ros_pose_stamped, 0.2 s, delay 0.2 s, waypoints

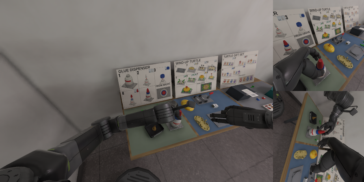R 412 -337 187, 54 -15 -83, 11 99 -11, 80, tips 15 -1 124, 24 94 125, 7 94 125, -10 40 66, -21 39 59. L 454 -149 122, 8 -58 -81, -99 -15 0, 41, tips 15 -19 124, 24 -75 125, 6 -75 125, -10 -41 62, -21 -39 58. Base. Camera 107 16 581, 72 17 -67, 22 -98 -2
right_pose: {position: {x: 0.4123, y: -0.3367, z: 0.1866}, orientation: {x: 0.038, y: 0.955, z: -0.070, w: 0.285}}
right_gripper: {position: 0.0802}
right_thumb: {thumb_x: 0.0148, thumb_y: -0.0009, thumb_z: 0.1242}
right_index: {index_x: 0.0239, index_y: 0.0942, index_z: 0.1253}
right_middle: {middle_x: 0.0066, middle_y: 0.0944, middle_z: 0.1252}
right_ring: {ring_x: -0.0100, ring_y: 0.0403, ring_z: 0.0657}
right_little: {little_x: -0.0211, little_y: 0.0389, little_z: 0.0594}
left_pose: {position: {x: 0.4537, y: -0.1493, z: 0.1224}, orientation: {x: 0.721, y: -0.622, z: 0.232, w: 0.201}}
left_gripper: {position: 0.0407}
left_thumb: {thumb_x: 0.0147, thumb_y: -0.0190, thumb_z: 0.1243}
left_index: {index_x: 0.0236, index_y: -0.0746, index_z: 0.1253}
left_middle: {middle_x: 0.0064, middle_y: -0.0748, middle_z: 0.1254}
left_ring: {ring_x: -0.0100, ring_y: -0.0409, ring_z: 0.0622}
left_little: {little_x: -0.0213, little_y: -0.0394, little_z: 0.0577}
base: {forward: 0.0000, left: 0.0000, turn_left: 0.000}

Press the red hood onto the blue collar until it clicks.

right_pose: {position: {x: 0.4121, y: -0.3364, z: 0.1864}, orientation: {x: 0.038, y: 0.955, z: -0.070, w: 0.285}}
right_gripper: {position: 0.0801}
right_thumb: {thumb_x: 0.0147, thumb_y: -0.0006, thumb_z: 0.1242}
right_index: {index_x: 0.0239, index_y: 0.0944, index_z: 0.1253}
right_middle: {middle_x: 0.0065, middle_y: 0.0945, middle_z: 0.1252}
right_ring: {ring_x: -0.0102, ring_y: 0.0393, ring_z: 0.0648}
right_little: {little_x: -0.0211, little_y: 0.0396, little_z: 0.0586}
left_pose: {position: {x: 0.4474, y: -0.1088, z: 0.1422}, orientation: {x: 0.720, y: -0.622, z: 0.233, w: 0.202}}
left_gripper: {position: 0.0792}
left_thumb: {thumb_x: 0.0146, thumb_y: 0.0002, thumb_z: 0.1243}
left_index: {index_x: 0.0236, index_y: -0.0939, index_z: 0.1253}
left_middle: {middle_x: 0.0064, middle_y: -0.0941, middle_z: 0.1254}
left_ring: {ring_x: -0.0100, ring_y: -0.0411, ring_z: 0.0651}
left_little: {little_x: -0.0209, little_y: -0.0395, little_z: 0.0582}
base: {forward: 0.0002, left: -0.0004, turn_left: 0.001}
